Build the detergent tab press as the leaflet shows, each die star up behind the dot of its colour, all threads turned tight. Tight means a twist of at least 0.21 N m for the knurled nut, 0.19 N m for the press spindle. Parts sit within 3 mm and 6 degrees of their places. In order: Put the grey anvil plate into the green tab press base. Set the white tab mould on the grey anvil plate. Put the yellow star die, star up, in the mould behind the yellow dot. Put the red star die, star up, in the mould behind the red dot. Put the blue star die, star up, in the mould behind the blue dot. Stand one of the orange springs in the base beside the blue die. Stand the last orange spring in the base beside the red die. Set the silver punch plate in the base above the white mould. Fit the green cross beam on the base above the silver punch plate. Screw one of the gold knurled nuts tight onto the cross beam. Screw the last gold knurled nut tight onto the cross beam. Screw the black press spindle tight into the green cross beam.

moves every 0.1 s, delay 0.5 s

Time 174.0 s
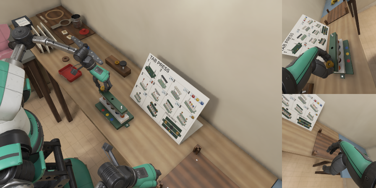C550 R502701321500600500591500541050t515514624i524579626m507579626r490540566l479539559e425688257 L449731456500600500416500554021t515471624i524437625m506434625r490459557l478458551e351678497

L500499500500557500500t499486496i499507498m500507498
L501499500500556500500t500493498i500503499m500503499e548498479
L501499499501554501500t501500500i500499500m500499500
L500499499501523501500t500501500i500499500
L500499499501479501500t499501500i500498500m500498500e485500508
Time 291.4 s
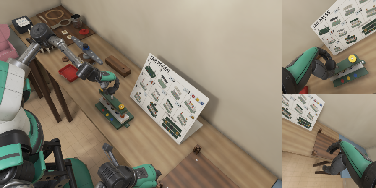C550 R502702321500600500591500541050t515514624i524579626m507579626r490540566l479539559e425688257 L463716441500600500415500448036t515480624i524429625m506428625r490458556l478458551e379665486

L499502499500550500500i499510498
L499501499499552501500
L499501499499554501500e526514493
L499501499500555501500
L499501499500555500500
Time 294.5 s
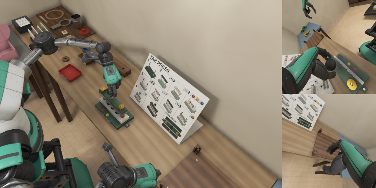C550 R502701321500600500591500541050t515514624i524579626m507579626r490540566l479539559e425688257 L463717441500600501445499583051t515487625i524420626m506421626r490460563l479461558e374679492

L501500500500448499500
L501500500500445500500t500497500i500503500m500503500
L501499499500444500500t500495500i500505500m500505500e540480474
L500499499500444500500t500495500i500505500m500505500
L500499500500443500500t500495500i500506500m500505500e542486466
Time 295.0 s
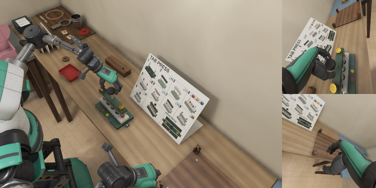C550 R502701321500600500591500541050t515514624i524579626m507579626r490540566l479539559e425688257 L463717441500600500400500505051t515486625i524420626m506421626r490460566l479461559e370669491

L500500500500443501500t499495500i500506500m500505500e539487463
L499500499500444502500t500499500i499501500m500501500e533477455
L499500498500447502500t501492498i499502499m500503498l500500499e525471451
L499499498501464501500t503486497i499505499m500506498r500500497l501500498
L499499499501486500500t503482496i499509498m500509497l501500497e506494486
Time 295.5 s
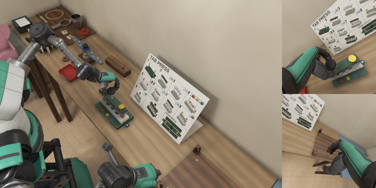C550 R502701321500600500591500541050t515514624i524579626m507579626r490540566l479539559e425688257 L463717441501600499442500419042t516482625i524425626m506425626r490460566l479461560e388661478

Li499510498r500500497
Lr500500497l501500497
L500499500500503500500r500500497
L500499500500520500500r500500497l500500498
L499500501500542500500r500500497l500500498
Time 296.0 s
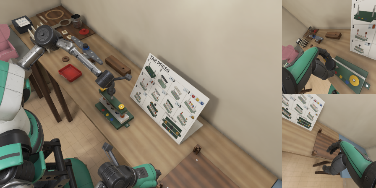C550 R502702321500600500591500541050t515514624i524579626m507579626r490540566l479539559e425688257 L463717440500600500522500402038t515479624i524426626m506426625r490460564l479461558e399652460

L499500501500553500500e467495531
L499500501500555500500r500499498l500499498
L500500501500556501500e461507535
L500500500500556501500
L500500500500556500500t499484496r499499499l500499499
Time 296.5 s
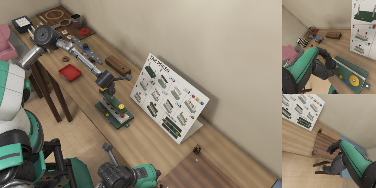C550 R502702321500600500591500541050t515514624i524579626m507579626r490540566l479539559e425688257 L463717440500600500501500400038t516479624i524427625m506426625r490460560l479461554e394650465

L500500500500555500500e465523528
L499500500500552500500
L499500499500549500500r500498499l500499499
L500500499500547500500
L500500499500546500500e502528509
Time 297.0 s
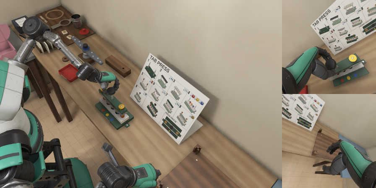C550 R502702321500600500591500541050t515514624i524579626m507579626r490540566l479539559e425688257 L463717441500600500415500448037t517479624i524427625m506427625r490459557l479460552e374656484

Re500500499 L500499499500547501500e514537506
L500499500500551501500e524538501
L500500500500555501500
L500499499500557500500
L500499499500557500500e542507479
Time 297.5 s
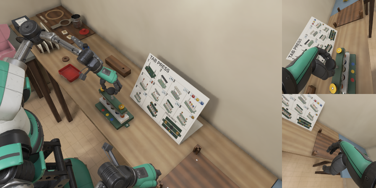C550 R502701321500600500591500541050t515514624i524579626m507579626r490540566l479539559e425688257 L463717441501600501407500537038t515480624i524427625m506427625r490457556l478458551e367669492

L500499500500556500500
L500499499501556500500t500488498i499506499m500506499e545494467
L500499499501556500500t500497500i500502500m500502500
L500499499501546500500t500501500i500499500m500499500
L500499500501506500500t500501500i500499500m500498500e505497495
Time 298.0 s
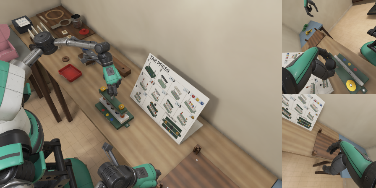C550 R502701321500600499591500541050t515514624i524579626m507579626r490540566l479539559e425688257 L463718441500600500478500598037t516480624i524427625m506427625r490457556l478458551e385682487

L499500501502466500500t499501500i500498500m500497500
L498500502501447500500t499501500i500497500m500497500e459499535
L498500502500443500500t500504500i500495500m500496500r500501502l500501501
L499499501500443500500m500496500r500502504l500501503
L500500499500443499500t500502500r500501503l501502506e453493524
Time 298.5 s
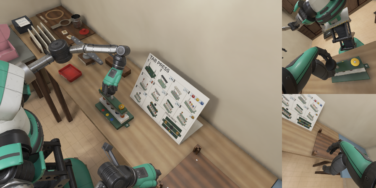C550 R502702321500600500591500541050t515514624i524579626m507579626r490540566l479539559e425688257 L464718440501600498562501578041t516482624i524427625m506427625r490457556l478458551e401681474

L500500499500444499500i499499500r500501506
L499500500500445499500l500500502e464483512
L499499500500448499500r500501505l500500502
L499499500500450498500r500500502
L500500499500451498500r500500502
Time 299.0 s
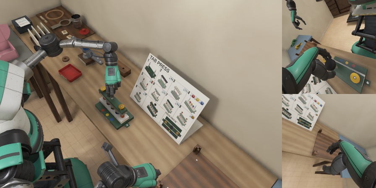C550 R502701321500600500591500541050t515514624i524579626m507579626r490540566l479539559e425688257 L463718441500600500472500596050t515486624i524421625m506421625r490459559l478459553e379679490

L500499499500451499500l500500502e504479493
L500499500500450499500
L501499500500447499500l501500501
L501499500500445500500t500495500i500505500m500505500e535477476
L500499500500444500500
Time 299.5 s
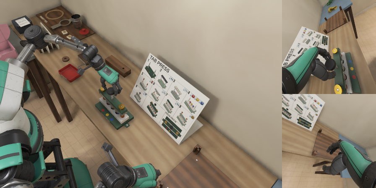C550 R502701321500600500591500541050t515514624i524579626m507579626r490540566l479539559e425688257 L463718441500600500405500531050t515486624i523421625m506420625r490460565l478461558e368671492

L500500499501444500500t500495500i500505500m500505500e542484467
L500500499501444500500t500496500i500505500m500505500
L500500499500444501500t500501500i500502500m500505500e536486461
L499501499500444501500t500497500m500501500e530477453
L499499499501465501500t501490498i500504499m500503498r500500498l500500499e515475462
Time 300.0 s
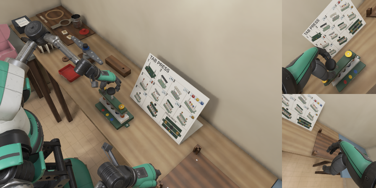C550 R502701321500600499591500541050t515514624i524579626m507579626r490540566l479539559e425688257 L463718441500600499420500440046t515484625i523423625m506423625r490460566l479461559e381660482

L499499499501508500500t502482497i499507499m500506498r500500497l500500497
L499499500500541500500t502483496i499508498m500508497
L499499501500554501500t502483496i499510498m500510497r500500497l501500498
L499499501500556501500i499511498r500500497l501499498
L500499500500556500500i499510498l501499498e459512537
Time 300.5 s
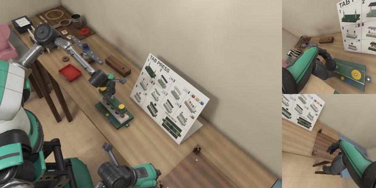C550 R502701321500600499591500541050t515514624i524579626m507579626r490540566l479539559e425688257 L463718441501600500508500400040t515482625i524427626m506427626r490460566l479461559e397651462

L500499500500556500500t499483496r500500497l500500498
L499499500500556500500m500508498l500500498e462523531
L499500500500554500500r500499497l500500498
L499500500500551500500
L499499500499548501500r500499498l500499498
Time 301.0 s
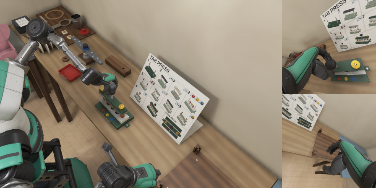C550 R502701321500600500591500541050t515514624i524579626m507579626r490540566l479539559e425688257 L463718441500600500435500424037t517479624i524427625m506427625r490460561l479460555e381652478

L500499499499546501500
L500499499499546500500e508530507
Re500499500 L500499500500549500500t501483496r499499499e518536504
L499499500500553501500
L499499500500556501500
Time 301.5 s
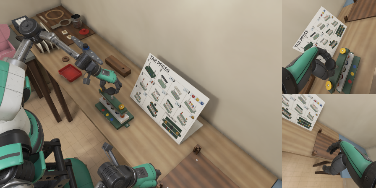C550 R502701321500600500591500541050t515514624i524579626m507579626r490540566l479539559e425688257 L463718441500600501401500513037t515479624i524427625m506427625r490459558l479460552e367665491

L500499499500557500500
L500499499500557500500e544506476
L500499500501556500500t501484497r500499499
L500499500501556500500t500492499i499504499m500504499r500499500e545497465
L500499499501555501500t500501500i500499500m500499500r500501500
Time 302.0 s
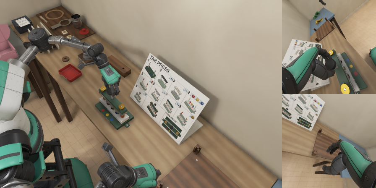C550 R502702321500600500591500541050t515514624i524579626m507579626r490540566l479539559e425688257 L463718441500600500449500586037t515479624i524427625m506427625r490458556l478459551e378680490

L500498500501527501500r500501500
L499499500501483500500t499501500i500498500m500498500e490498511
L498500501502454499500t499501500i500498500m500497500
L498500502501445500500t500502500i500497500m500496500
L499499501500443500500t500504500i500496500m500495500r500501504l501502502e452498532
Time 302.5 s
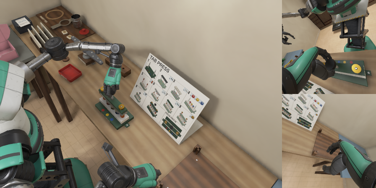C550 R502701321500600500591500541050t515514624i524579626m507579626r490540566l479539559e425688257 L463718441501600499549501587038t516480624i524427625m506427625r490457556l478459551e401681474

L499500500500443499500t500503500l500502505
L499500499500444499500r500501507l500501504e455491521
L500500499499445499500i500499500l500500503
L500500500499446498500r500500504e469483509
L499500500500449498500r500500502l500500502
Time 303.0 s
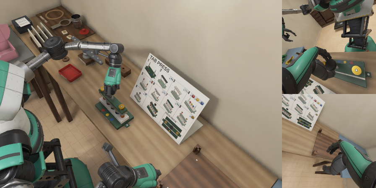C550 R502701322500600500591500541050t515514624i524579626m507579626r490540566l479539559e425688257 L463718441500600500503500600045t515484624i524424625m506423625r490459556l478459551e386681486

L499499500500451499500r500500502
L500500499500451499500l500500502
L500499499500451499500e510480491
L500499500500449499500
L500500500500446499500t500498500i500502500m500502500l501500501e531477479
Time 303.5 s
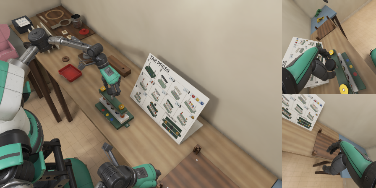C550 R502701321500600500591500541050t515514624i524579626m507579626r490540566l479539559e424688257 L463718441500600500417500556050t515486624i524421625m506420625r490460564l478461556e368674493

L501499499500444499500t500495500i500505500m500505500
L500499500501444500500t500495500m500505500e542481468
L500500500501444501500t500495500i500505500m500505500
L500500499501444501500t500496500i500505500m500505500e540491464
L500500499500444501500t500501500i500505500m500505500e534483458
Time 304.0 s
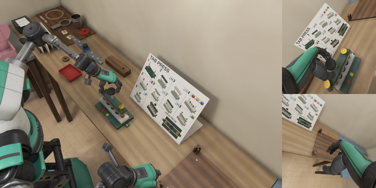C550 R502702321500600500591500541050t515514624i524579626m507579626r490540566l479539559e425688257 L463718441500600499406500467050t515486624i524421625m506420625r490460566l478461558e375664487

L499500499500447501500t501497499i499501499m500502499e525475454
L499499499501465500500t502489498i499503499m500504498r500500498l500500499e514481467
L499499499501486500500t502482497i499506499m499506498r500500497l500500497
Lt502483497i499508499m499508498
Li499510498m500510497r500500497l501499498
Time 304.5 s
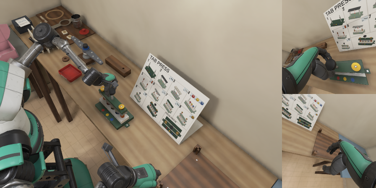C550 R502701321500600499591500541050t515514624i524579626m507579626r490540566l479539559e425688257 L463718441501600499480500402040t514481625i524427626m506427626r490460566l479461559e395656469

L499499500500503500500t501483496r500500497l501499498
L499499500500521500500l501499498
L500500500500542500500r500500497l500500498e476493522
L499500501500553500500
L499500501500555501500r500499497l500500498e463501534
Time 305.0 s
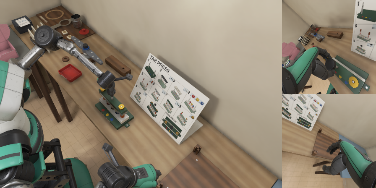C550 R502702321500600500591500541050t515514624i524579626m507579626r490540566l479539559e425688257 L463718441501600500522500402037t515480624i524427625m506427625r490460563l479460556e399651460

L500500500500556501500
L500500500500556500500e459514536
L499500500500556500500t499483497r500499499l500499499
L499500500500555500500
L499500500500552500500e473525522
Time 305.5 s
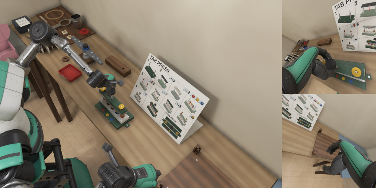C550 R502701321500600500591500541050t515514624i524579626m507579626r490540566l479539559e425688257 L463718441500600500461500408037t516480624i524428625m507428625r490460559l479460554e387650472

L499500500500549500500t500483496r499499499l500499499
L499500500499547500500
L500500500499545501500e503528509
L500500500499545501500e513536507
L500500500500550500500e522539502
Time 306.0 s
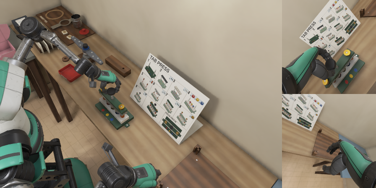C550 R502701321500600500591500541050t515514624i524579626m507579626r490540566l479539559e425688257 L463718441500600500401500486037t515479624i524427625m507427625r490459557l478459552e369661488

L500500500500554500500
L500499500500556500500
L500499500500556500500e544506479
L500500500500556500500
L500500499501556500500t500487497i499507499m500507498r500499500e545496468
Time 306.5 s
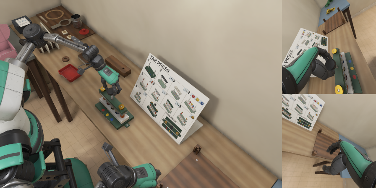C550 R502702321500600500591500541050t515514624i524579626m507579626r490540566l479539559e425689257 L463718441500600500424500566037t515479624i524428625m507427625r490458556l478458551e372677492

L500499499501556500500t500496500i500502500m500502500
L500499500501549501500t500501500i500499500m500499500r500501500e534495466
L500499500501510500500i500498500m500498500r500501500
L499499500502469500500t499501500i500498500m500498500
L498500502501448500500t500501500i500498500m500497500e463498533
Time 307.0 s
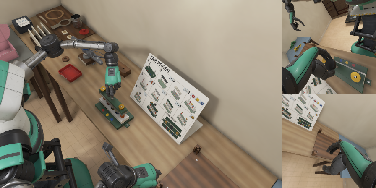C550 R502701321500600500591500541050t515514624i524579626m507579626r490540566l479539559e425688257 L463719441501600499517501599037t515480624i524428625m507427625r490458556l478458551e394681481

L498500502500444500500t501504500i500495500m500495500r500500501l500501501
L499500501500443499500r500502503l501503503
L500500499500443499500t500503500r500501506l500501503e454493524
L500499499500445499500t500501500r500501504l501501505
L499500500500446499500r500500503
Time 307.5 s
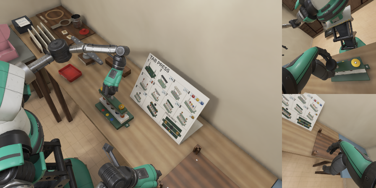C550 R502702321500600500591500541050t515514624i524579626m507579626r490540566l479539559e425688257 L463719440500600500535500594043t514483625i524425625m507425625r490458556l478458551e393681481

L499500500499449499500i499500500r500500502l500500503e474483505
L500499500499452499500r500500502l500500502
L500499499500452499500r500500502
L500500499500452499500r500500502l500500501
L500500500500451499500r500500502e513479489
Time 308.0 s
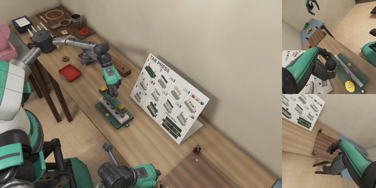C550 R502702321500600500591500541050t515514624i524579626m507579626r490540566l479539559e425688257 L463719441500600501438499578051t515486625i524421625m507421625r490460561l478460556e372677492

L500500500500447500500l500501501
L500499500500445500500t500496500i500504500m500504500r500500501l501501501
L501499499501444500500t500495500i500505500m500505500e540478471
L501499500501443500500t500495500i500505500m500505500
L500499500501443500500t500495500i500505500m500505500e542487464
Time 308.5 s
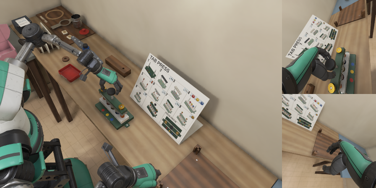C550 R502701321500600500591500541050t515514624i524579626m507579626r490540566l479539559e425688257 L463719441500600499400500500051t515486625i523421625m507421625r490460565l478460558e370667490

L499500499500444501500t500499500i500505500m500505500e539490462
L499501499500444501500t500501500i500505500m500505500e533483456
L499500499500458501500t501494499i500502500m500502499
L499499499500499501500t502486498i499504499m499504498r500500497l500500498
L499501499500537501500t502480496i499507498m499508497
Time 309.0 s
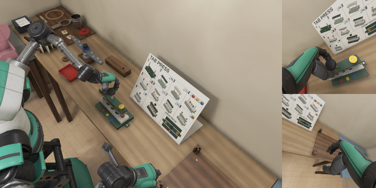C550 R502701321500600500591500541050t515514624i524579626m507579626r490540566l479539559e425688257 L463718441501600499448500415041t515482625i523426625m507426625r490460566l479461559e389657476

L499500500500553501500t501483496r500500497l501500497e468497529
L499500500501556501500t501483496i499510498m500510497r500500497
L499500500501556500500r500500497l501499498
L499500500500556500500t499483496r500500497l500500498e458516535
L499500500500556501500
